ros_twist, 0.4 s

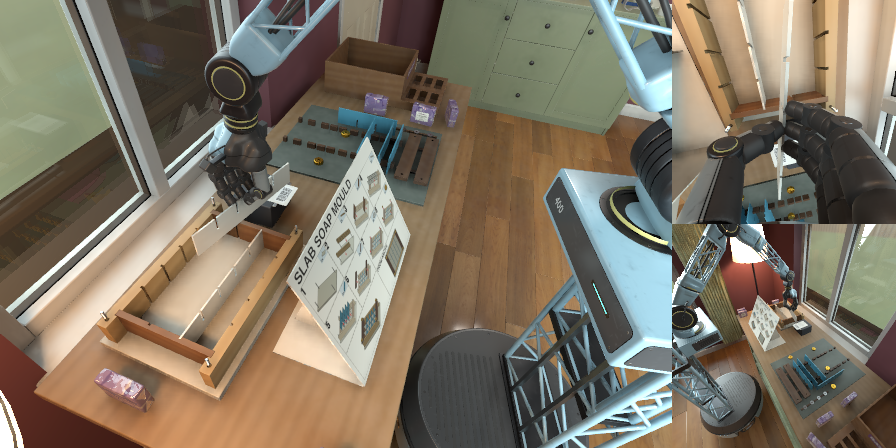R 787 -85 180, 10 -5 -99, 89 -44 11, 0, tips 0 -12 175, 30 9 177, 0 9 178, -30 9 177. Base. Camera 549 500 726, 4 -70 -72, -99 -12 6

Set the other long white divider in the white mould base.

twist: {linear: {x: 0.111, y: 0.211, z: 0.002}, angular: {x: 0.00, y: -0.01, z: 0.33}}
gripper: {position: 0.000}
thumb: {thumb_x: 0.000, thumb_y: 0.000, thumb_z: 0.000}
index: {index_x: 0.000, index_y: 0.000, index_z: 0.000}
middle: {middle_x: 0.000, middle_y: 0.000, middle_z: 0.000}
ring: {ring_x: 0.000, ring_y: 0.000, ring_z: 0.000}
cmd_vel: {linear: {x: 0.000, y: 0.000}, angular: {z: 0.000}}
